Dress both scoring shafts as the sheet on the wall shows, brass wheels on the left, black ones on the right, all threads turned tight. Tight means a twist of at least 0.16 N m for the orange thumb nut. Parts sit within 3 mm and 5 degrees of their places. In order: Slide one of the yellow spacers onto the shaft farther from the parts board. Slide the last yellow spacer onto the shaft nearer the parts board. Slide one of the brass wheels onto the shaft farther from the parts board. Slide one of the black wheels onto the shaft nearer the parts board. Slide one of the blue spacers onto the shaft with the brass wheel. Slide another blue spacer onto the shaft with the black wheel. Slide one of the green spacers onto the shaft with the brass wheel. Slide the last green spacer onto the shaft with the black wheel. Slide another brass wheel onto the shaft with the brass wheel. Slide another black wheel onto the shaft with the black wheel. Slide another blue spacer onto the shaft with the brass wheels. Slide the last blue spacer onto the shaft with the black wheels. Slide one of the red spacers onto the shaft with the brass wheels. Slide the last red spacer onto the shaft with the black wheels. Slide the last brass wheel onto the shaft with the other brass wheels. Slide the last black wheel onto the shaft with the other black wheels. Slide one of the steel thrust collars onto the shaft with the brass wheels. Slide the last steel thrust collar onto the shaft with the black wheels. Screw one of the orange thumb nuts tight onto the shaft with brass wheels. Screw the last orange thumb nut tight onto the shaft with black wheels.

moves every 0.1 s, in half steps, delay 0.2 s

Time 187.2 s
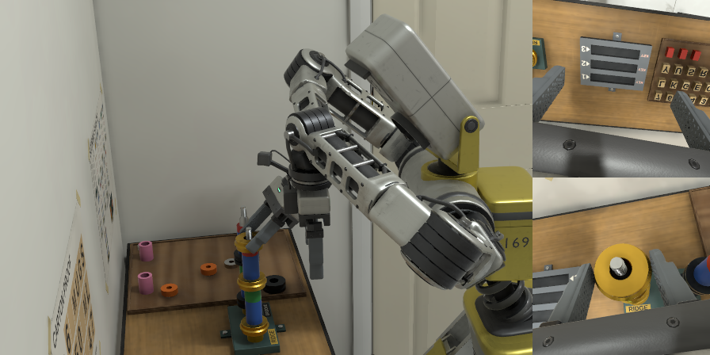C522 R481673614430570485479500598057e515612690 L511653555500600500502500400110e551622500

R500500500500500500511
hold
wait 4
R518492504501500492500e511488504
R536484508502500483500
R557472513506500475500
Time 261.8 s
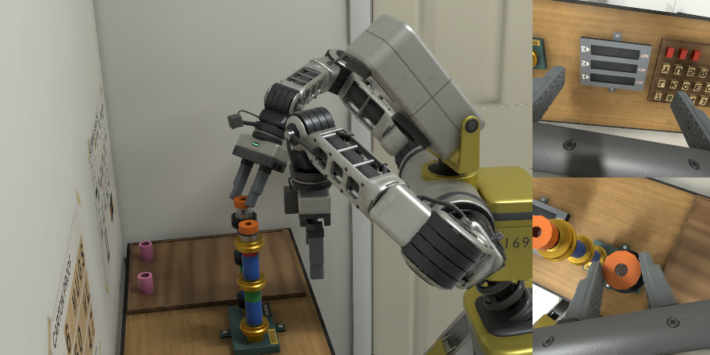C522 R478663639456583465437500578037e532620724 L511653555500600500502500400110e551622500

R498502504500570500500
R500502503500570500500
R500502503500570500500e490454420
R500502503500570500500
R501502504500570500500
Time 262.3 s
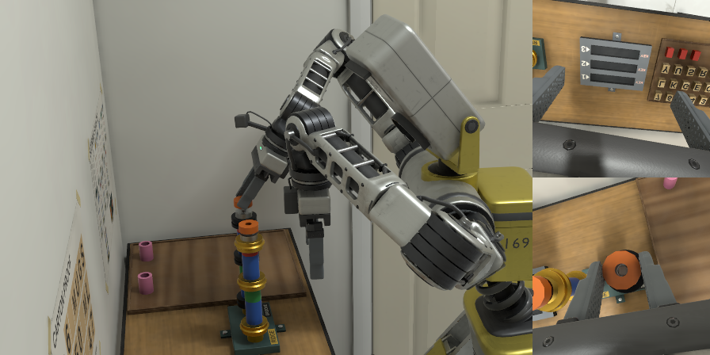C522 R478663640444583499498500600037e531606708 L511653555500600500502500400110e551622500

R501502504500570500500
R501502504500570500500
R502502503500570500500e489492428
R502502503500568500500
R502502503500566500500
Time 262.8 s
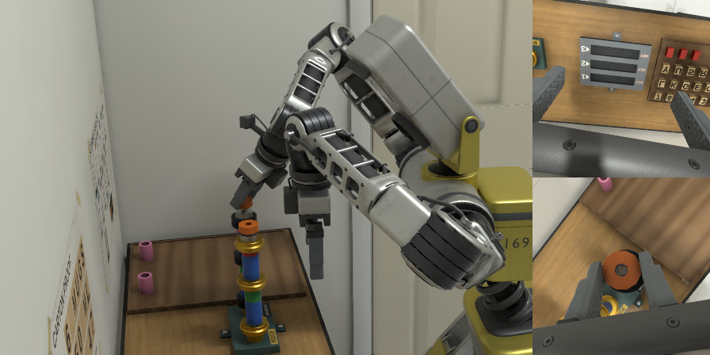C522 R478663640455583534560500580037e527599687 L511653555500600500502500400110e551622500

R501502502500550500500
R501502502500530500500
R501502502500514500500
hold
hold
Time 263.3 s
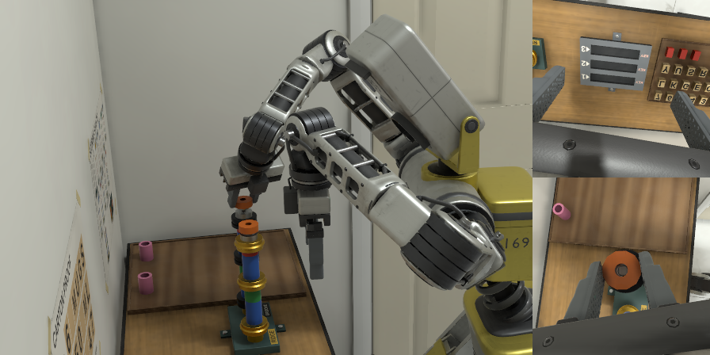C522 R478663641477583551591500541037e524599674 L511653555500600500502500400110e551622500

R500502500500500500512
hold
hold
hold
R500500500499494498500
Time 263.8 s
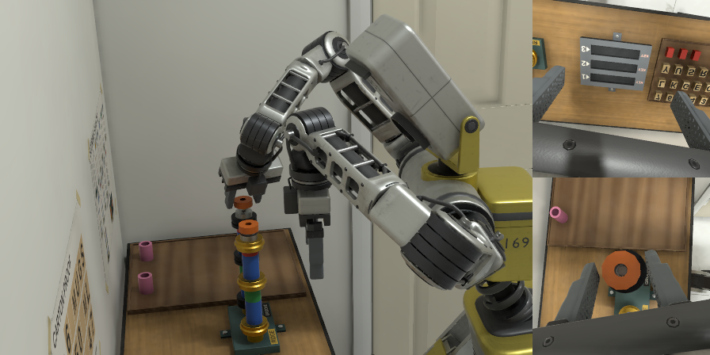C522 R478664641479583552592500538049e524600673 L511653555500600500502500400110e551622500

R499502498487470492500
R499502498478442487500
R499502498476414481500
R499502496479396476500e500530607
R499502496484388472500
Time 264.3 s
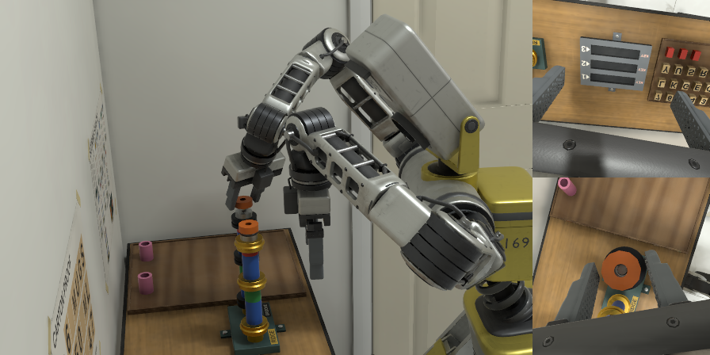C522 R478664641471589535576499564049e525600682 L511653555500600500502500400110e551622500

R501502494490386470500
R502502496496386468500
R502502499503386468500
R503502500510386470500e468534491
R503502500515386474500
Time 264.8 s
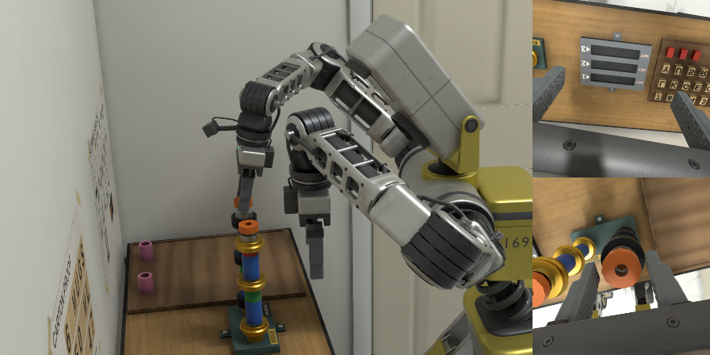C522 R479664639483599498481499598049e521612705 L511653555500600500502500400110e551622500

R502500499512384486500
R500502500505384496500
R500502503500386500500e490520503
R500502500500386500500
R500500500500386500500
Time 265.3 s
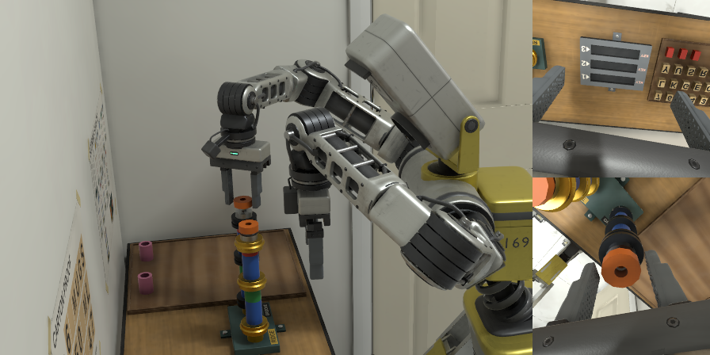C522 R479665640500600500404500530049e514620702 L511653555500600500502500400110e551622500

R500502500500386500500
R500502500500386500500e493516500
R500502500500386500500
R500500500500384500500
R500500500500384500500e496506498
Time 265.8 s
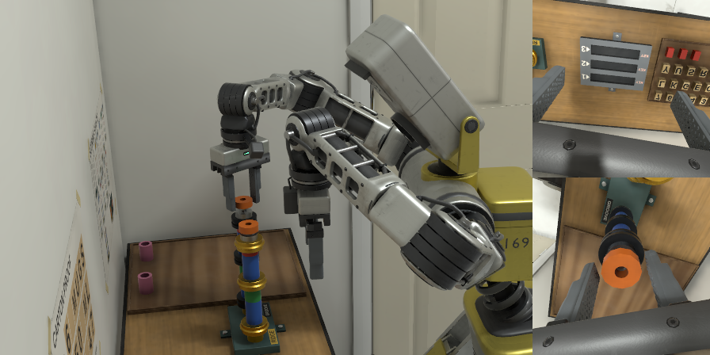C522 R479665640500600500428500430049e511626702 L511653555500600500502500400110e551622500

R500500500500386500500e502494499
R500500500500386500500
R500502500500386500500
R500502500500390500500
R500500500500416500500e496508498
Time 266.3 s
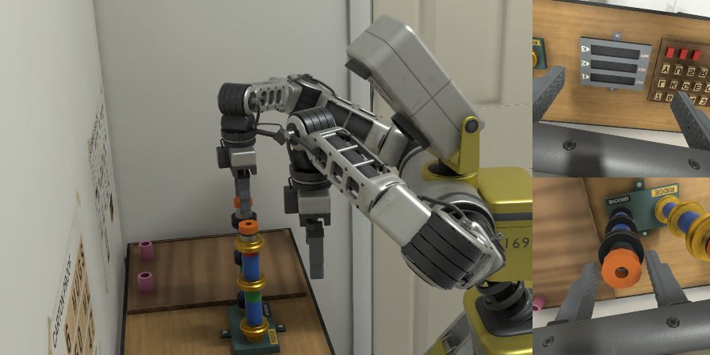C522 R479665640500600500528500404049e510628702 L511653555500600500502500400110e551622500

R500500500500448500476
R500500500500476500500
R500502500500492500500
hold
R500502500502506499500
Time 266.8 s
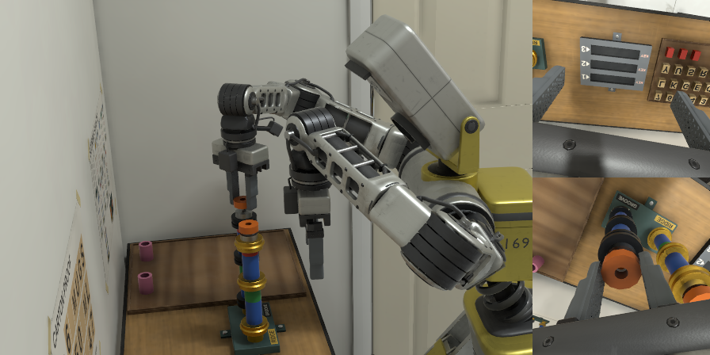C522 R479665640500600500574500433036e509631702 L511653555500600500502500400110e551622500

R500502500502530499500
R500502500500560500500
R500502500500588500500
R500502500500608500500e508480501
R500502500501618502500
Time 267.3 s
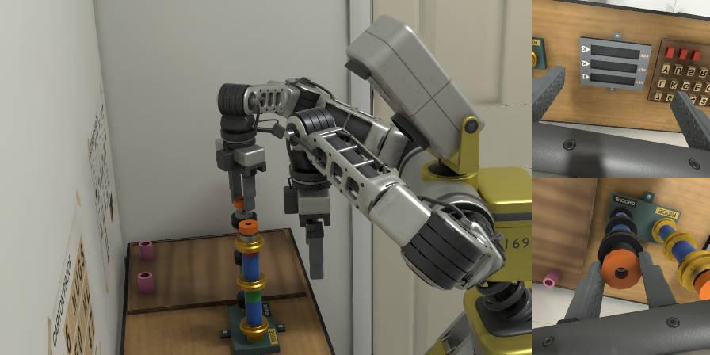C522 R479665640500600500550500414036e509630702 L511653555500600500502500400110e551622500

R500502500501618502500
R500502500500618500500
R500502500500618500500e512476499
R500502500500618500500
R498502501500620500500
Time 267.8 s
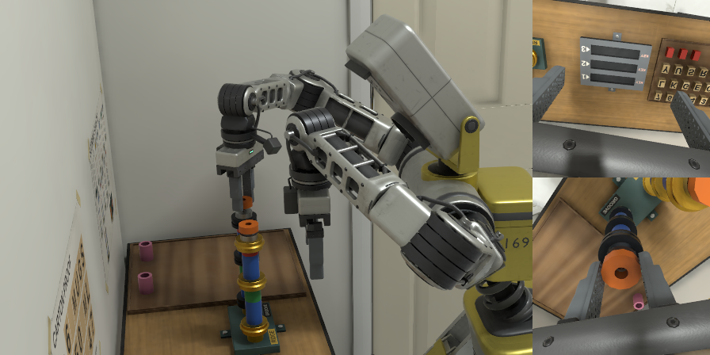C522 R479665639500600500446500416036e511626702 L511653555500600500502500400110e551622500

R500502500500620500500
R500502500500618500500e512476496
R500502500502618499500
R501502502500618500500
R501502502500618500500e515474494
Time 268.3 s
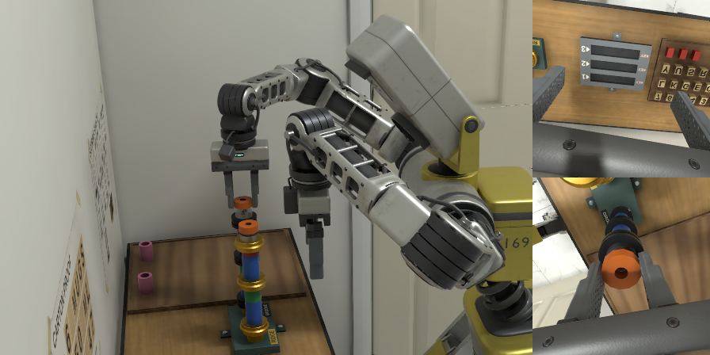C522 R479665639500600500401500511036e514620702 L511653555500600500502500400110e551622500

R501502502502618499500
R501502502502620499500
R501502502502620499500
R501502502502618499500e518472487
R500502500500618500500
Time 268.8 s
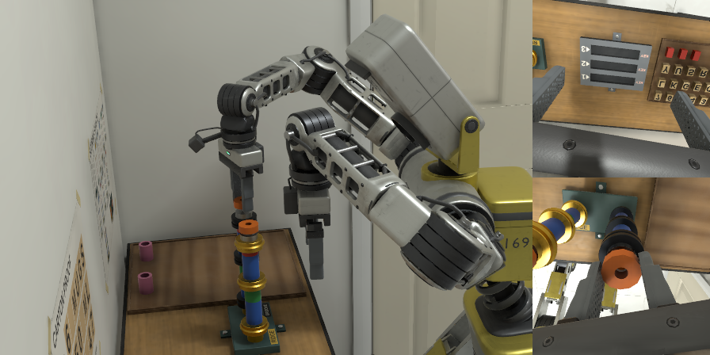C522 R479665640500600500466500594036e518613700 L511653555500600500502500400110e551622500

R500502500500618500500
R500502500500618500500
R500502500500618500500e522468479
R500502500500618500500
R500500500500618500500e514480485
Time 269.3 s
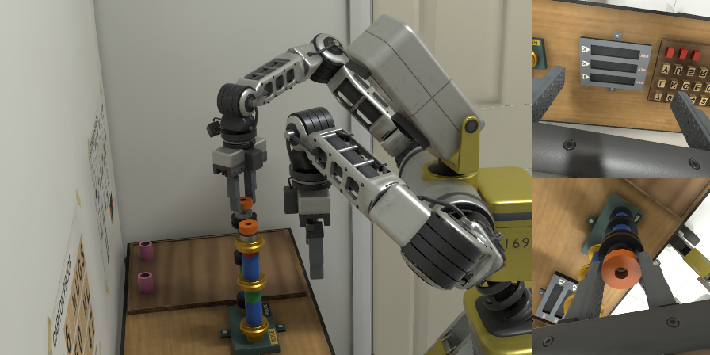C522 R479665640500600500569500572036e523606697 L511653555500600500502500400110e551622500

R500500500500614500500
R500500500500586500500
R500500500500554500500
R500500500500528500500
hold
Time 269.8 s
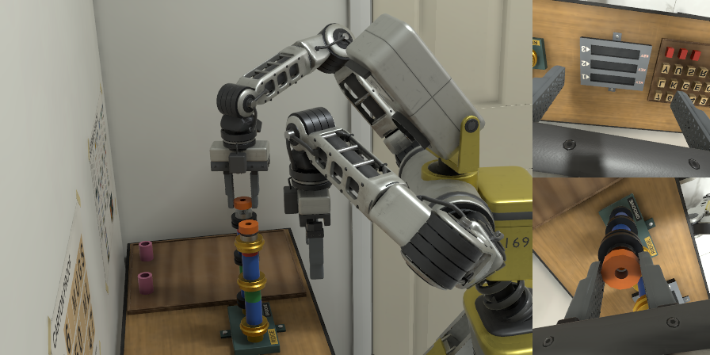C522 R479665640500600500599500486036e527600692 L511653555500600500502500400110e551622500

hold
R500500500500498500513
hold
hold
hold
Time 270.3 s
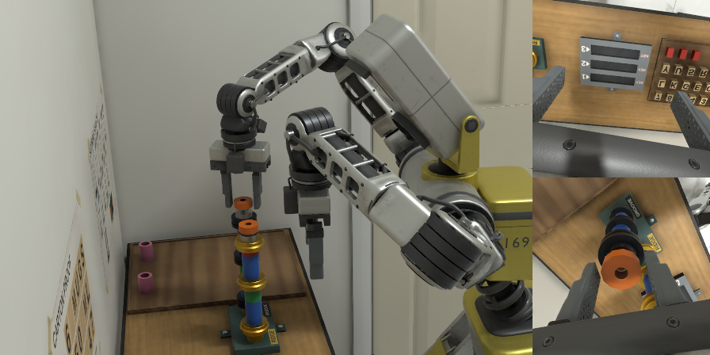C522 R479665640500600500598500478049e528599691 L511653555500600500502500400110e551622500

R500500500500496500500
R500500500500472500500
R500500500500442500500
R500502500500412500500
R500500500500392500500
R500500500500384500500
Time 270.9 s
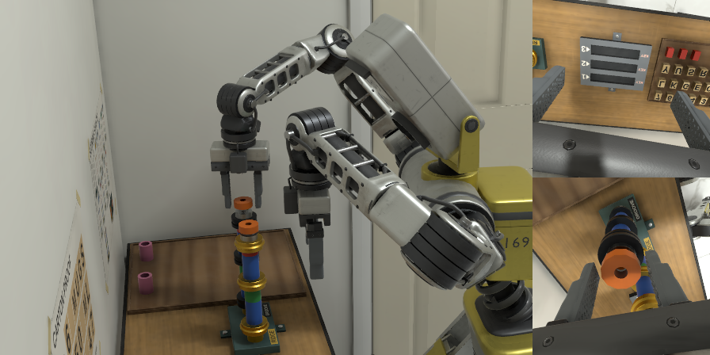C522 R479665640500600500600500500049e527601693 L511653555500600500502500400110e551622500

R500500500500382500500
R500500500500382500500
R500500500500384500500
R500500500500384500500
R500502500500382500500e486522508
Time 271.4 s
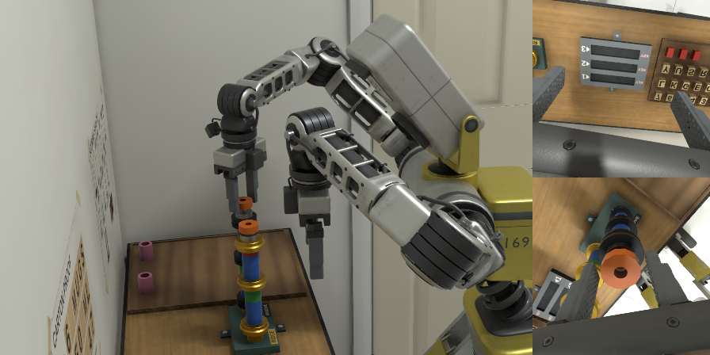C522 R479665640500600500548500588049e521609698 L511653555500600500502500400110e551622500

R500502500500382500500
R500500500500384500500
R500500500500384500500
R500500500500382500500e488522504
R500500500500382500500
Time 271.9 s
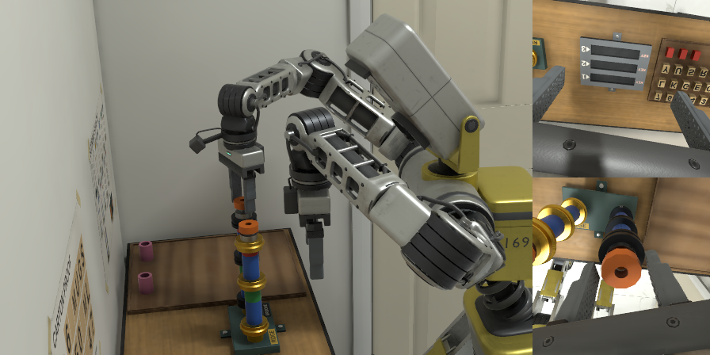C522 R479666640500600500444500583049e516616701 L511653555500600500502500400110e551622500

R500500500500382500500
R500500500500382500500
R500500500500384500500e490518500
R500500500502384499500
R500500500502382499500
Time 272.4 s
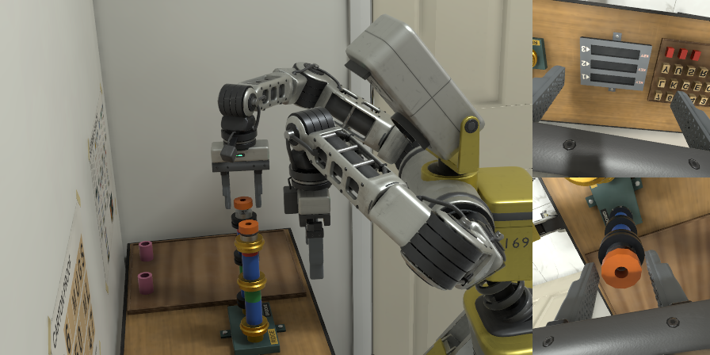C522 R479665640500600500401500486049e513623702 L511653555500600500502500400110e551622500

R499502498500382500500e490518500
R500502500500382500500
R500500500500382500500
R500500500500384500500e500500500
R500500500500384500500
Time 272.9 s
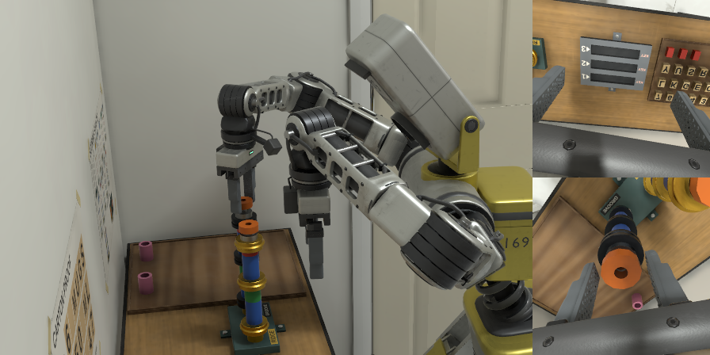C522 R479666640500600500468500405049e510628702 L511653555500600500502500400110e551622500

R500498500500388500500e499502498
R500502500502414499500
R500500500502446499476
R500500500500474500500
R500500500500492500500
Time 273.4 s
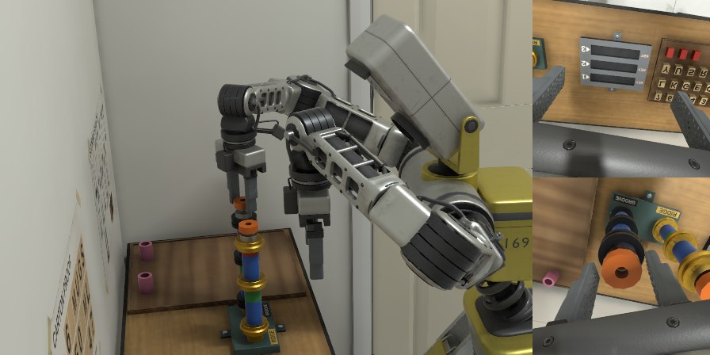C522 R479666640500600500563500422049e510629702 L511653555500600500502500400110e551622500

hold
R500500500500504500500
R500500500500530500500
R500500500500560500500
R500500500500590500500
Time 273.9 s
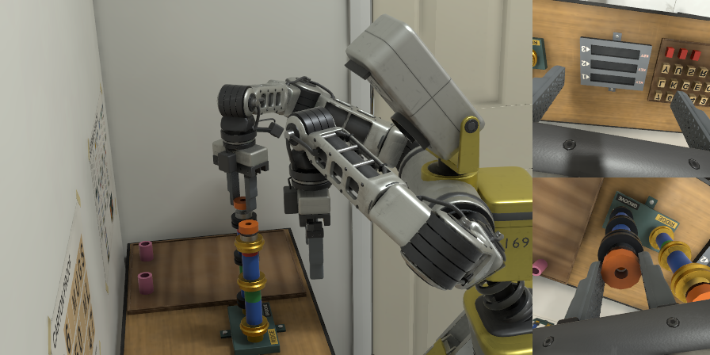C522 R479666640500600500571500429036e509630702 L511653555500600500502500400110e551622500

R500500500500608500500e510480503
R500500500500616500500
R500500500500618500500
R500500500500620500500
R500500500501620502500e514476499
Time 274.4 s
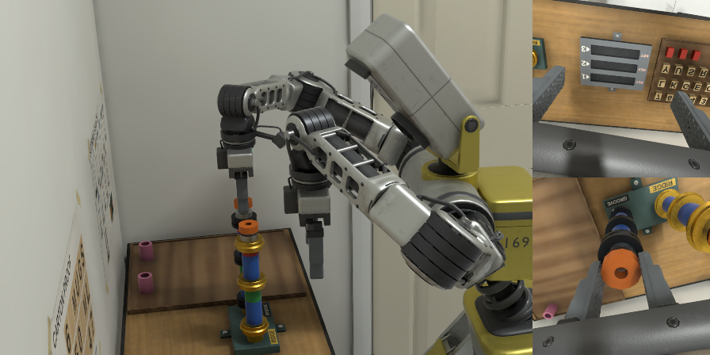C522 R479666640500600500495500400036e511626702 L511653555500600500502500400110e551622500

R500500500501618502500
R500500500500618500500
R500500500500620500500e512476496
R500500500501620502500
R500500500501618502500
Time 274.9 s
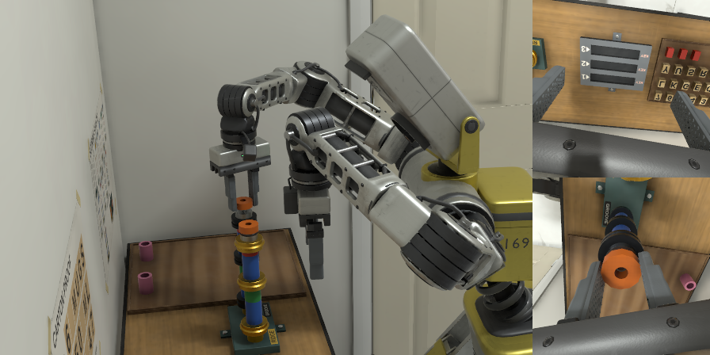C522 R479666640500600500408500461036e514621702 L511653555500600500502500400110e551622500

R500500500500618500500e514474492
R500500500500618500500
R500500500502618499500
R500500500502618499500e516472488
R500500500500620500500
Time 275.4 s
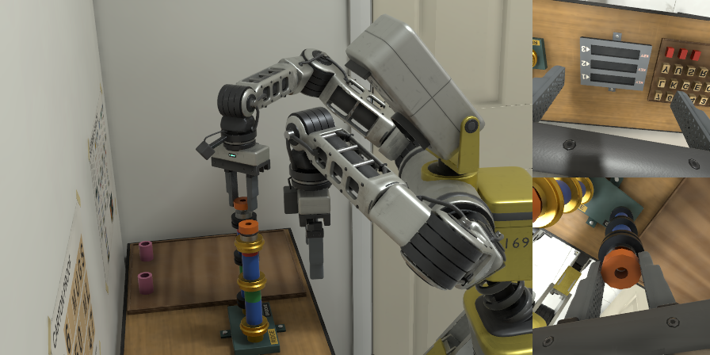C522 R479666640500600500425500566036e518614700 L511653555500600500502500400110e551622500

R500500500500620500500
R500500500502618499500e520472483
R500500500500618500500
R500500500500618500500
R500500500502618499500
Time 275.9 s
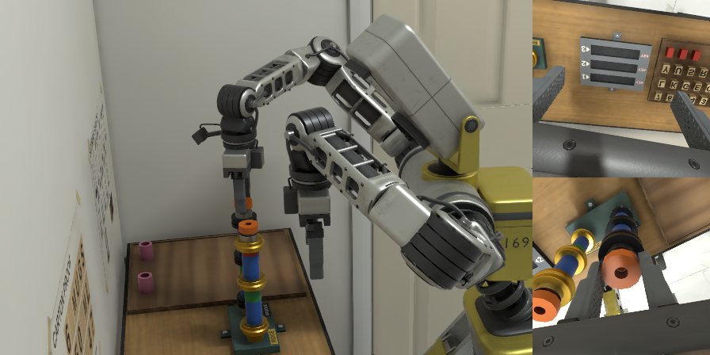C522 R479666640500600500526500597036e522607697 L511653555500600500502500400110e551622500

R500500500500620500500e515480484
R500500500500620500500
R500500500502614499500
R500500500500586500500
R500500500500554500500
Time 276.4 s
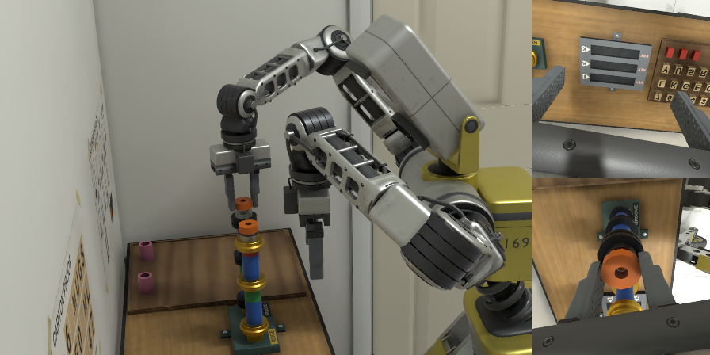C522 R479666640500600500598500518036e527600692 L511653555500600500502500400110e551622500

R500500500500526500500
R500500500500508500500
hold
hold
R500500500500500500513
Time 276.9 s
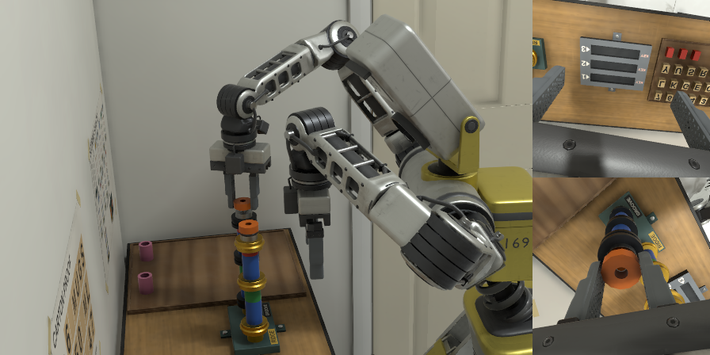C522 R479666640500600500596500472036e530597689 L511653555500600500502500400110e551622500

hold
hold
hold
R500500500500484500500
R500500500500456500500
R500500500500426500500e471532532
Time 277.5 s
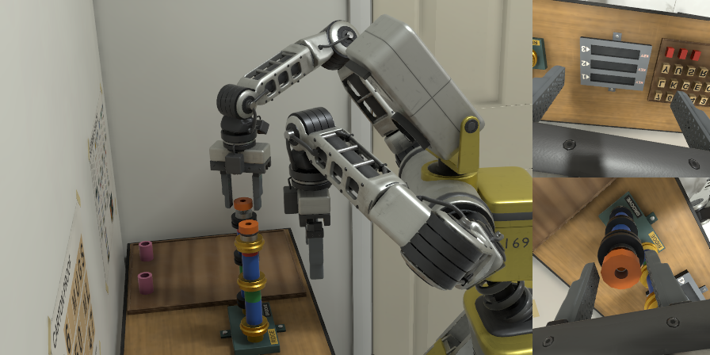C522 R479666640500600500596500472049e530597689 L511653555500600500502500400110e551622500

R500500500500400500500
R498500501500388500500
R500500500502384499500
R500500500500382500500
R500500500500382500500
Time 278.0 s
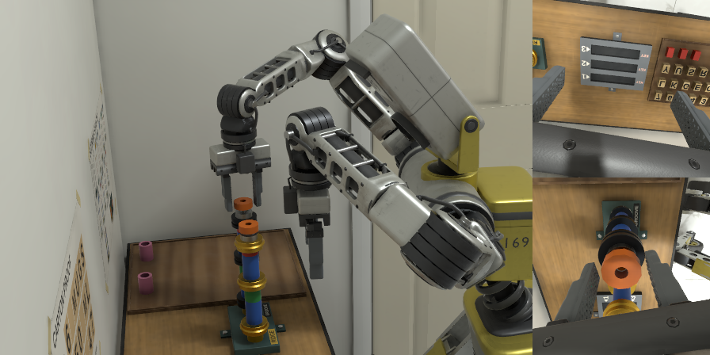C522 R479666640500600500590500544049e524605696 L511653555500600500502500400110e551622500

R500500500500382500500
R500500500500384500500e486524511
R500502500500384500500
R500500500500382500500e491514504
R500500500500382500500
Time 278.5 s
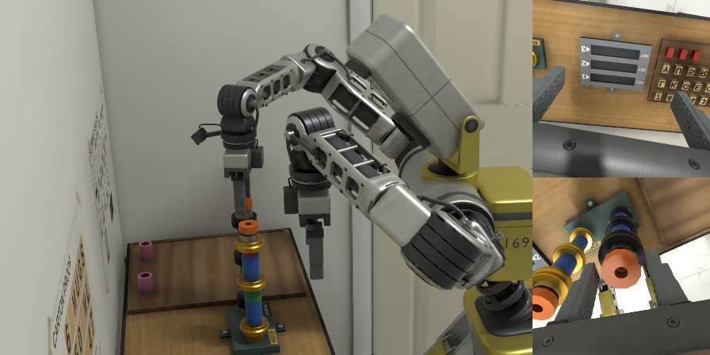C522 R479666640500600500501500600049e518613700 L511653555500600500502500400110e551622500

R500500500500382500500
R501502502502382499500e488522504
R500500500500384500500
R502500499499384498500
R500502500499382498500
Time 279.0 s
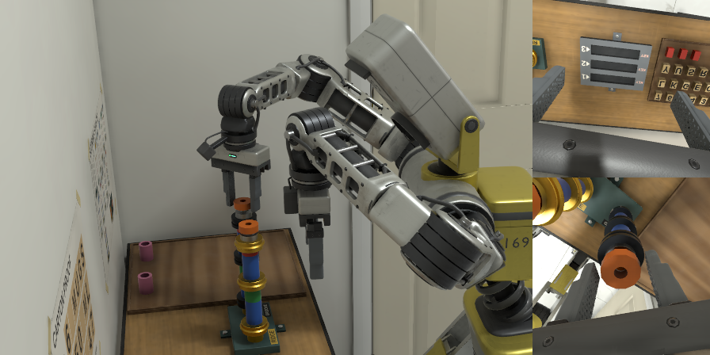C522 R479666640500600501411500545049e515618701 L511653555500600500502500400110e551622500

R498500501500382500500e490516500
R500500500500382500500
R502500499500382500500
R500500500500384500500
R500500500500384500500e492516499
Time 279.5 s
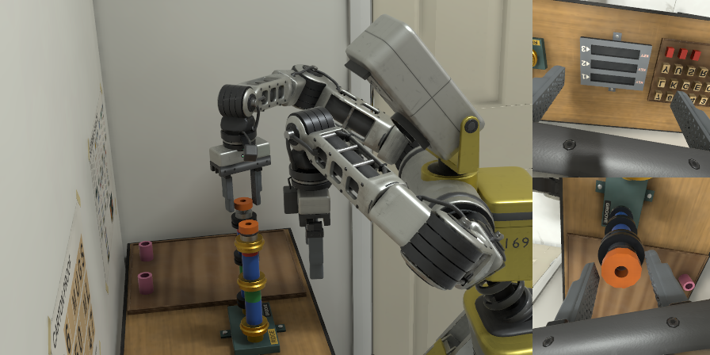C522 R479666640500600500420500440049e512624702 L511653555500600500502500400110e551622500

R500500500500382500500
R500500500500382500500e493512498
R500500500500382500500e496506498
R500500500500400500500
R500500500500430500500
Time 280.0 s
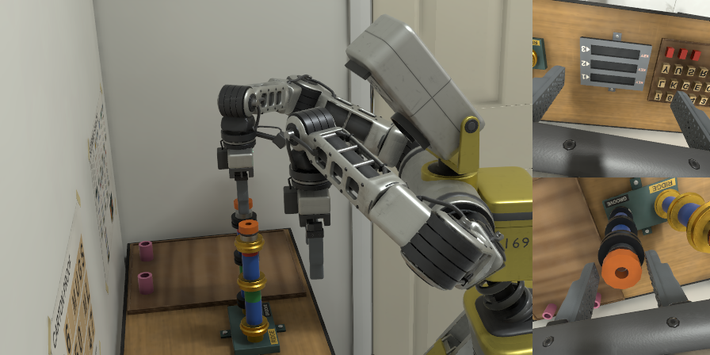C522 R479666640500600500517500401049e510629702 L511653555500600500502500400110e551622500

R500500500500460500476
hold
hold
hold
R500500500500516500500
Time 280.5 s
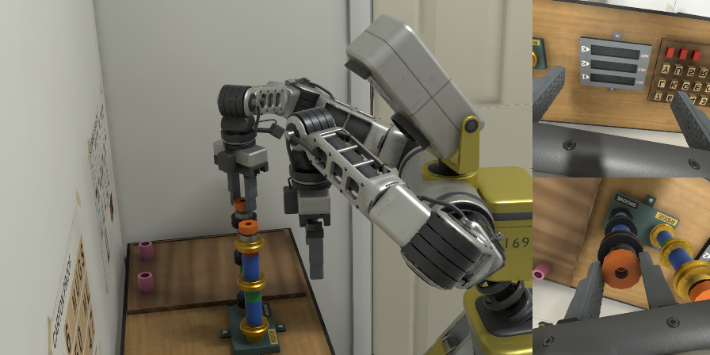C522 R479666640500600500568500426036e509631702 L511653555500600500502500400110e551622500

R500500500500544500500
R500502500500576500500e507484500
R500502500500600500500
R500502500500614500500
R498502501502618499500
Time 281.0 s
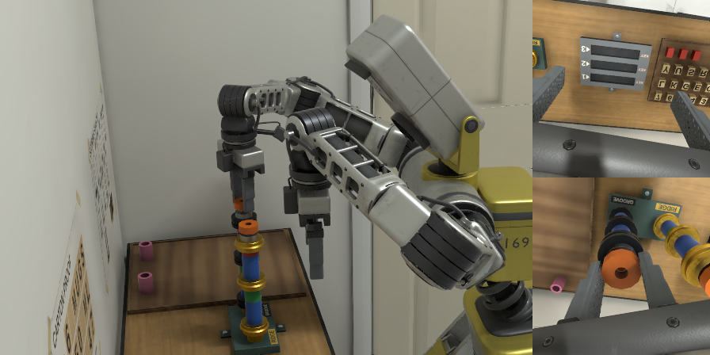C522 R479666640500600500541500409036e510629702 L511653555500600500502500400110e551622500

R498502501502618499500e510478500
R498502501500620500500
R498502501500620500500
R498502501502620499500e512476496
R498500501502618499500
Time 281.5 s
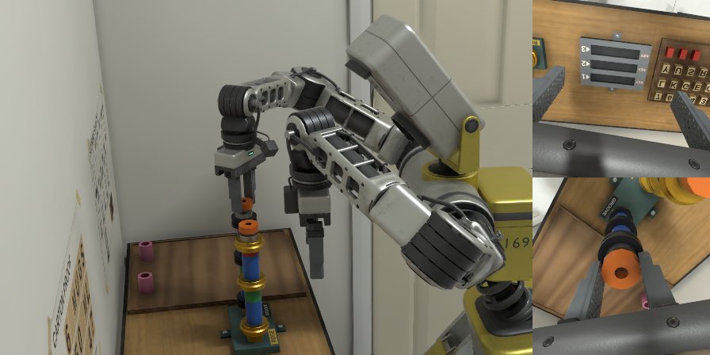C522 R479666639500600500438500422036e512624702 L511653555500600500502500400110e551622500

R498500501502618499500
R501500502500620500500
R501500502500620500500e515474494
R501500502502618499500
R501500502502618499500
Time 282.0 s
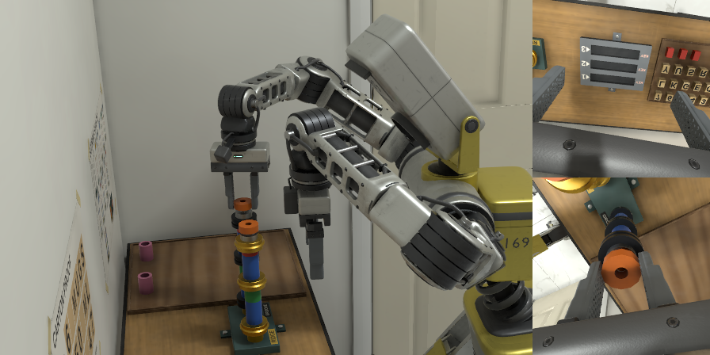C522 R479666639500600500402500522036e515618702 L511653555500600500502500400110e551622500

R501500502500620500500e516472491
R501500502500620500500
R501500502500618500500
R501500502500618500500e518472484
R500500500500618500500
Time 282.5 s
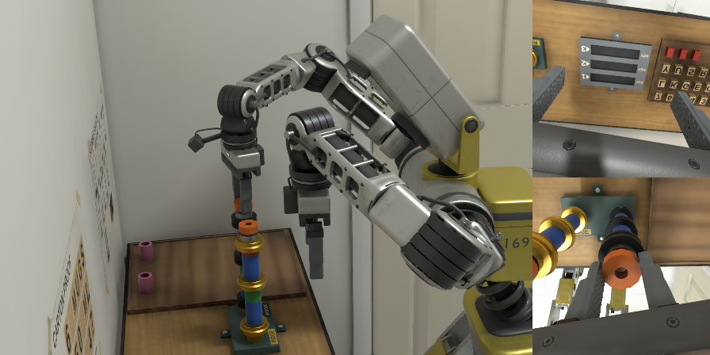C522 R479666640500600500477500597036e519611699 L511653555500600500502500400110e551622500

R500500500500620500500
R500500500500620500500e522470479
R500500500500618500500
R500500500500618500500e512482486
R500500500500618500500
